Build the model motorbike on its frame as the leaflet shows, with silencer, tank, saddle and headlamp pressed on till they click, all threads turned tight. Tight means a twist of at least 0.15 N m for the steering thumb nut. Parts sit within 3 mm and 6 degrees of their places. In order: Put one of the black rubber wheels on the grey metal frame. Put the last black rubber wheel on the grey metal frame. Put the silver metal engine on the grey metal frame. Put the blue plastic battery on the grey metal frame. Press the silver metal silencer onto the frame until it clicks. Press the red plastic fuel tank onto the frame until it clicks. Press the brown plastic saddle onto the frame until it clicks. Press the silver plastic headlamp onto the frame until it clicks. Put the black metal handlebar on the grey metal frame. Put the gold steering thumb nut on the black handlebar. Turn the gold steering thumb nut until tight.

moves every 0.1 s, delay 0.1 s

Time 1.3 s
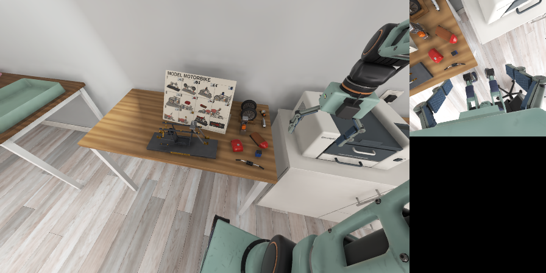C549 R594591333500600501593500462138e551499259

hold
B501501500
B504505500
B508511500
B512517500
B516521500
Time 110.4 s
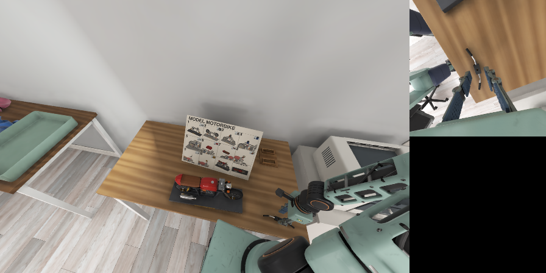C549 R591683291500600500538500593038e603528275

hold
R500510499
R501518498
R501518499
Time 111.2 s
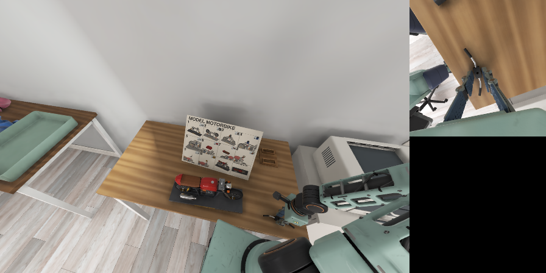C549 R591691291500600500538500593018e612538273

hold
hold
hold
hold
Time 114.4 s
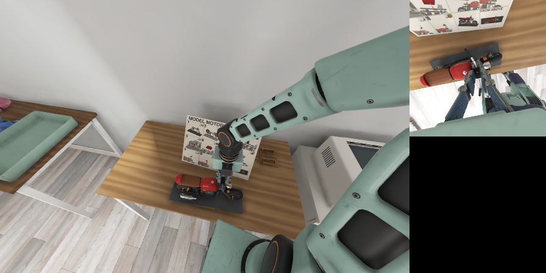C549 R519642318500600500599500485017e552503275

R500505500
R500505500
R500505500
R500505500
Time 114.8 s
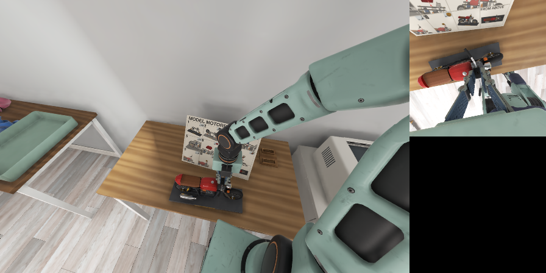C549 R519644318500600500599500485017e553504277

R500505500
R500505500
R500505500
R500505500
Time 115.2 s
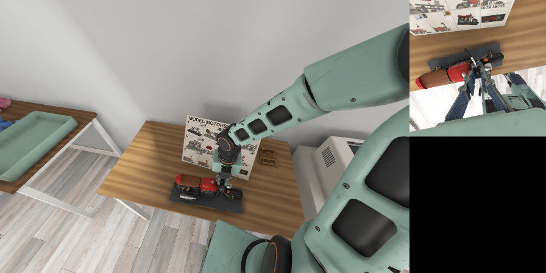C549 R519646318500600500599500485017e553505279

R500505500
R500504500
R500504500
R500500500
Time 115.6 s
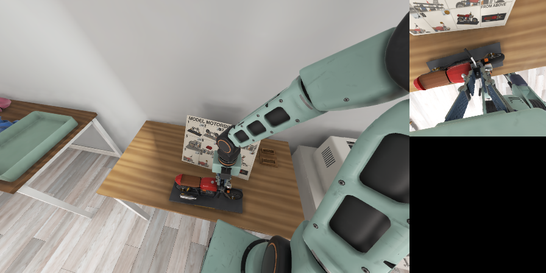C548 R519647318500600500599500485017e552505281

hold
hold
hold
hold
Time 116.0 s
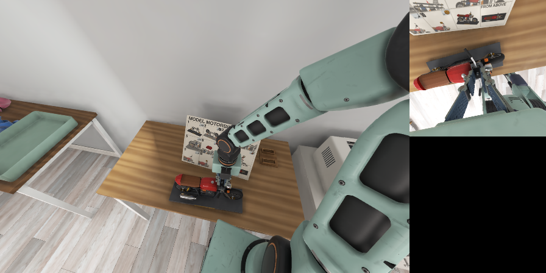C549 R519647318500600500599500485017e553505281

hold
hold
R500501501
R500502501501500500500
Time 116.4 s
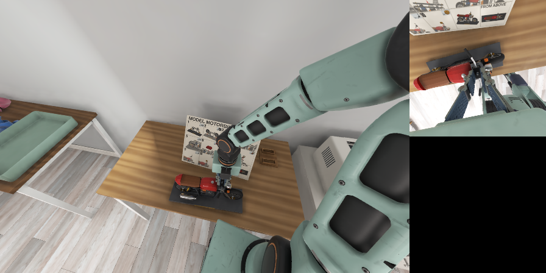C549 R519647318500600500599500485017e553505281

hold
hold
hold
R500501501500500500511
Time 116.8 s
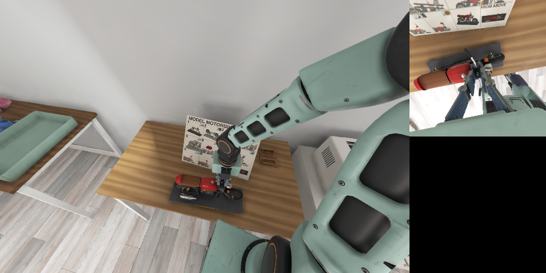C548 R519647318500600501599500485017e552505281

R500500501
R500500500
hold
hold
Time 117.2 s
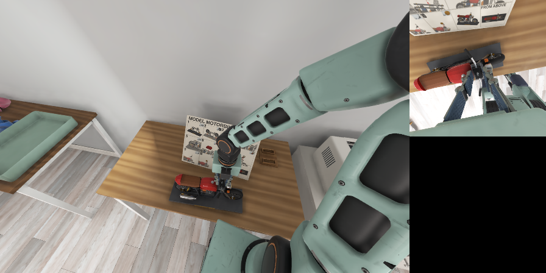C549 R519647318500600500599500485028e552505281

hold
hold
hold
hold
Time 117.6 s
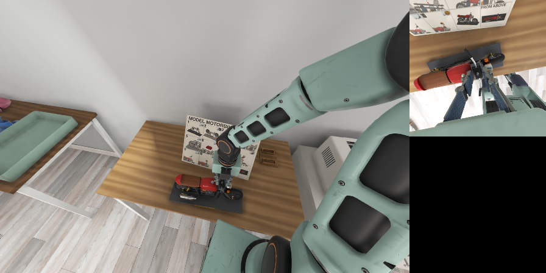C549 R519647318500600500599500485028e552505280

hold
hold
hold
hold
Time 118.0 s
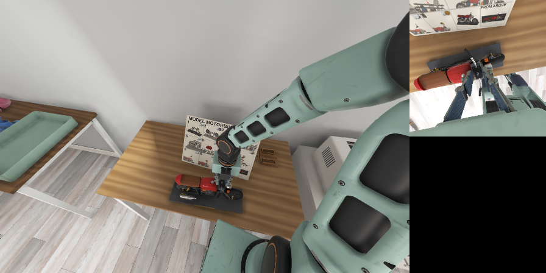C549 R519647318500600500599500485028e552505280

R501491500
R503482501500500500516
R514473505
R527470511500499500500
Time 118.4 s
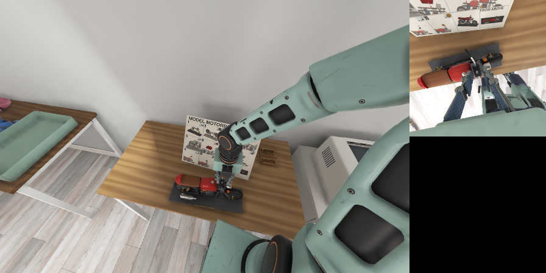C549 R522640319500600501599500485039e553502272

R541477518500497500500
R552487524499496500500
R557497528499496500500
R556504529500495500500
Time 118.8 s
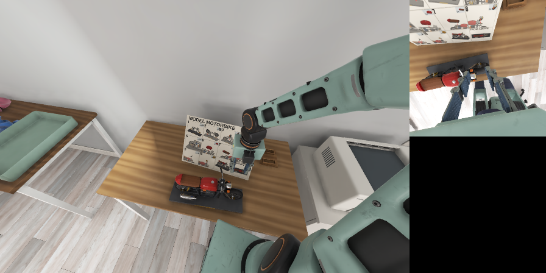C549 R543633329499600500599501490044e559502268

R555510529500494499500
R553513531501493499500e540520521
R551517534501492499500
R549520535501492499500
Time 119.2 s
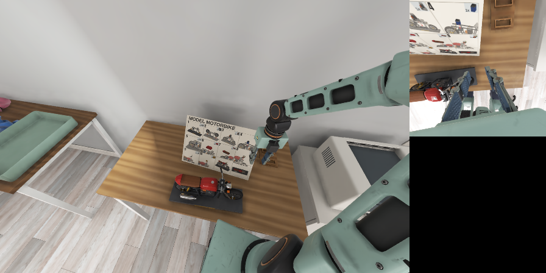C549 R566639342499600500600501500044e576510277

R546524537500491499500
R543527540501490499500
R537529542501489499500
R532531545501487499500
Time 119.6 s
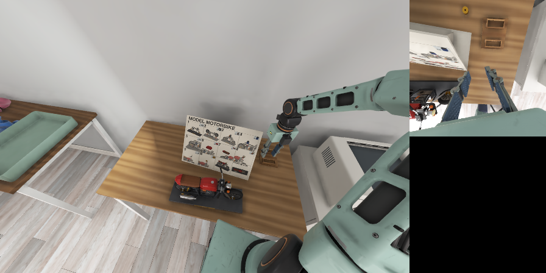C549 R585650359499600500599501515044e590526290

R524535548501485499500
R516537550501484499500e513553536
R505537551502483499500
R494538552502481499500
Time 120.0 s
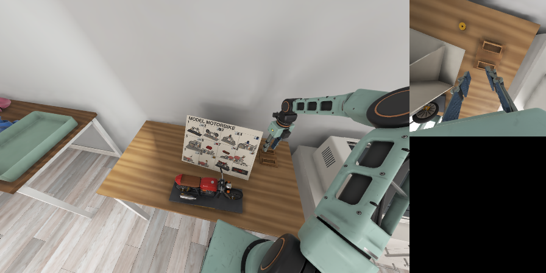C549 R593667382499600499591501541044e596549306

R482537550501480499500
R473534547501481499500
R470528539502484499500
R470522531502487499500
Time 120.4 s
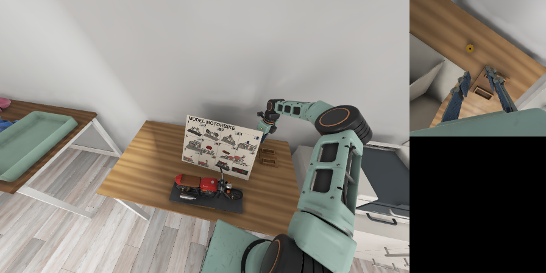C549 R585679399499600499579501561044e587570321

R477515521502491499500
R484509513501494500500
R492504506501497500500
hold
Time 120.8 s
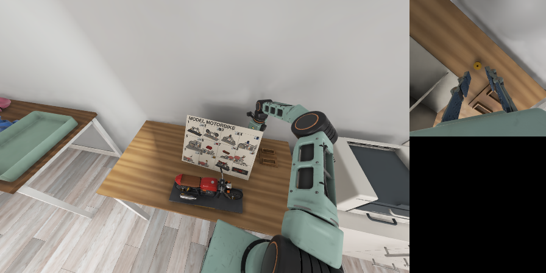C549 R577684405500600500573500569044e581577325

R499500501
hold
hold
hold
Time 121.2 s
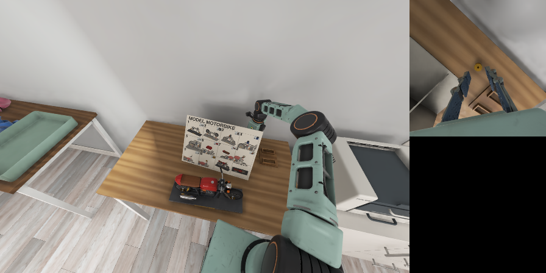C549 R577684405500600500573500569044e581577325

R499508504
R498515508
R498517506
R499514503500500500468
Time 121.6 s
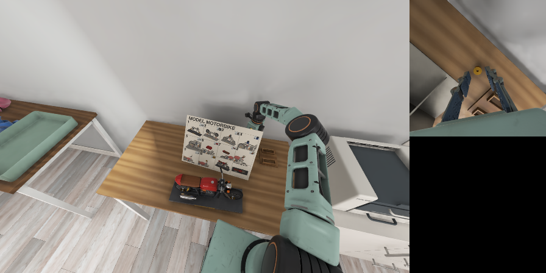C549 R577689407500600500573500569044e578583327

R500508500
R500504500
hold
R500501500
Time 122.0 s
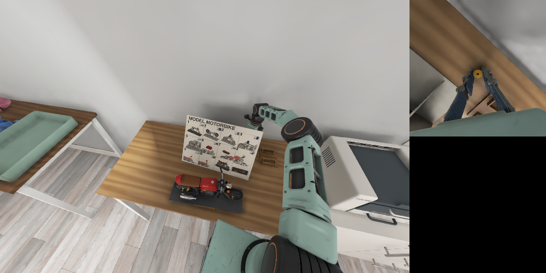C549 R577691408500600500573500569024e578585328

hold
hold
R500493500
R500483500
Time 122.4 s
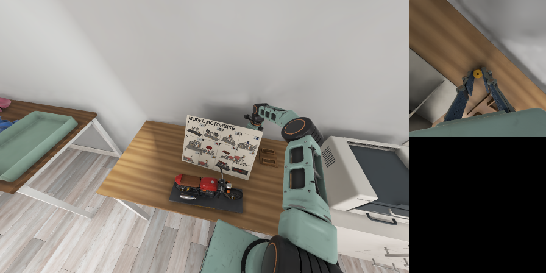C549 R577690407500600500573500569024e578584327

R500466500
R500451500500499500500e507468493
R499442499499498500500e505466492
R497440497499496500500e503465491
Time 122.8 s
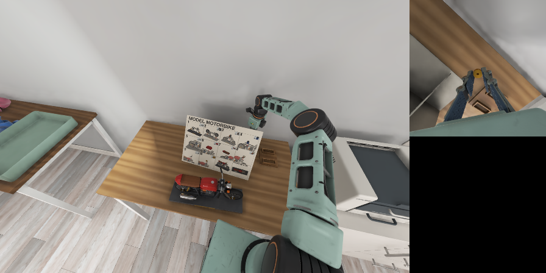C549 R576671408500600501572499570024e580571325

R493441495499492500500e501465490
R490440494500489500500
R486442490499485500500
R482446486499480501500
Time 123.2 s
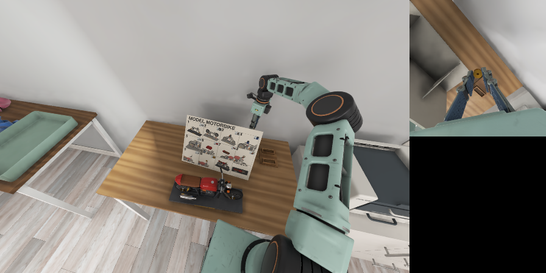C549 R572645404500600501559499581024e581554319

R477450481499475501500
R475455476499471500500e503469480
R471462469500468500500
R469470464500466500500
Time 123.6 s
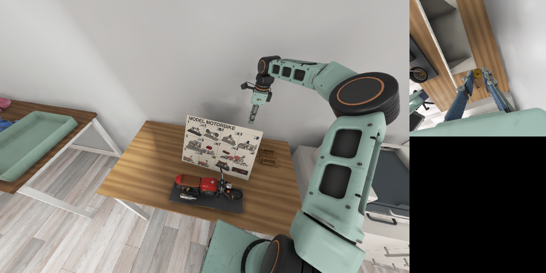C549 R561625394500600501520499598024e582538309

R469478460499466500500
R469484457498466501500
R469490453498467501500e508481474
R471495451499468501500e508484474
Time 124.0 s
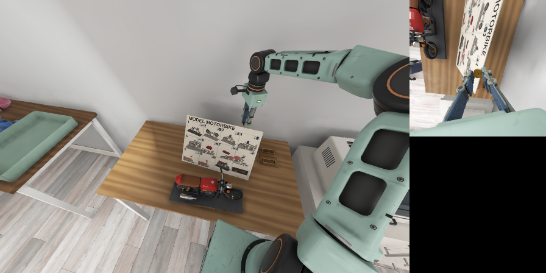C549 R547617375500600501469500595024e584527298

R471499449499469501500e507484474
R472503449499471501500e506487477
R473507448499472500500e506490480
R474510447499473501500
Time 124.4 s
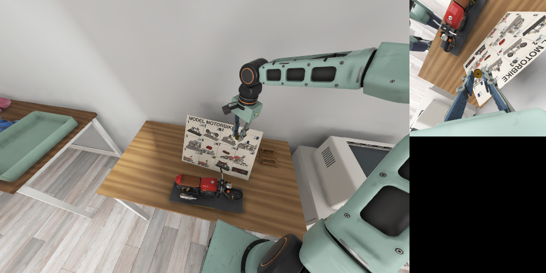C549 R534619350501600501427500568024e586520286

R474514447499474501500
R476518448499475501500
R478523451499477501500
R480527454499480501500
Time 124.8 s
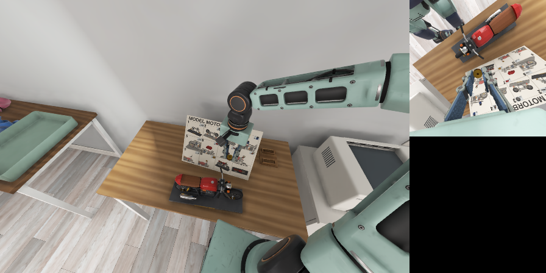C549 R524627327500600501407500537024e587518281

R484530463499484501500
R489530474499489501500e497507515
R494524487499495501500e497507515
R497516494499498500500e497505511
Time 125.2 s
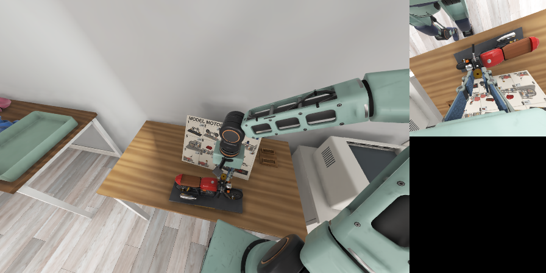C549 R519639318500600500403500524024e585520286

R499507498
hold
R500500500
hold
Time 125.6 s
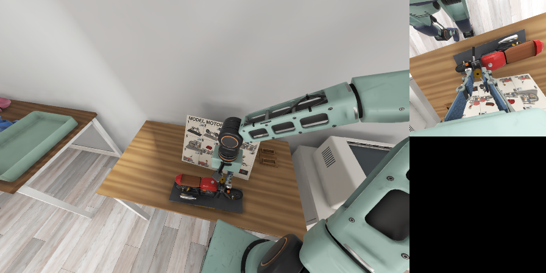C549 R519640318500600500403500524024e585520288

hold
R501502500
R501505501
R500505501
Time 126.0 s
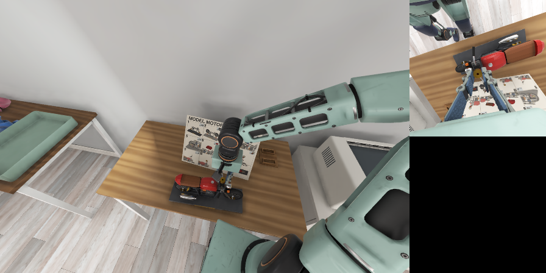C549 R519641318500600500403500524024e584520288

R500504501
R500504500501500501500
R500504500
R500504500500500500500
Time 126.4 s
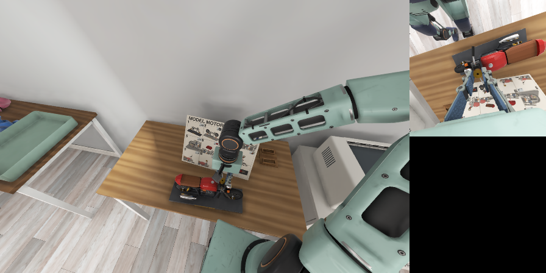C549 R519643318499600500403499524024e584521289

R500504500
hold
R500500500
hold
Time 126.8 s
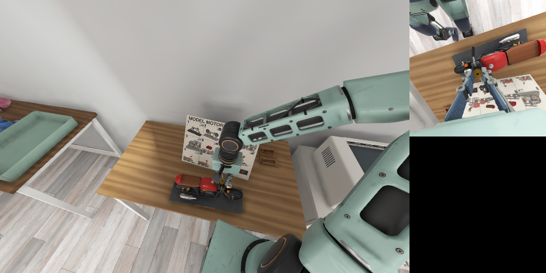C549 R519644318500600500403500524024e584521290

hold
hold
hold
hold
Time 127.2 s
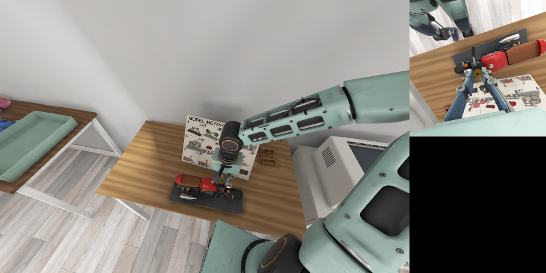C549 R519644318500600500403500524024e584521290

hold
R500501500
R500502500
hold
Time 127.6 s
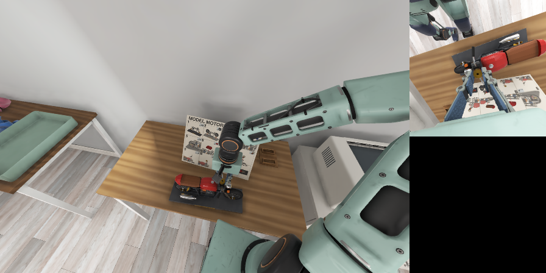C549 R519644318500600500403500524024e584521290

hold
hold
R500502500500515499505
R500501500500531499500
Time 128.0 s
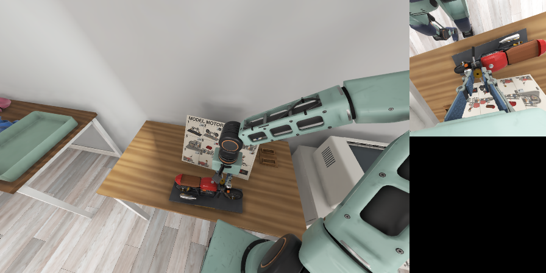C549 R519644318500600500408500538024e582520289

R500501500500544499500
R500501500500554499500
R500501500500559499500
R500501500500558499500
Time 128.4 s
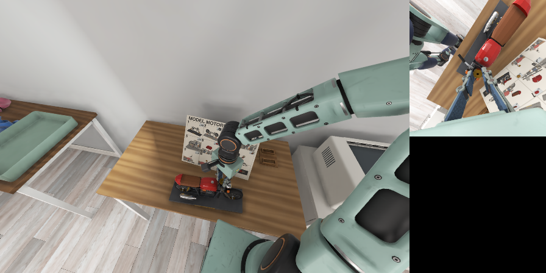C549 R519644318500600500453500588024e572512285

R500501501500559499500e473486491
R500501501500559499500
R500501501500559499500
R500501501500559499500
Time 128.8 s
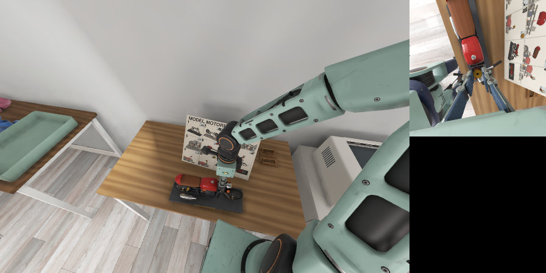C548 R519644318500600500539500592024e560506280

R501501501501559499500
R501501501501558499500
R501501501501559499500e485496495
R501501501500558499500
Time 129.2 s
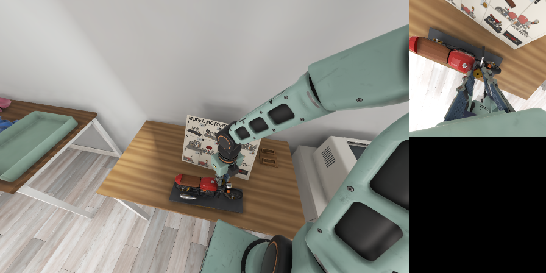C548 R519644318500600500596500527024e552503277

R501501501500558499500
R501501500501559499500
R501501500501557499500
R501501500500559499500
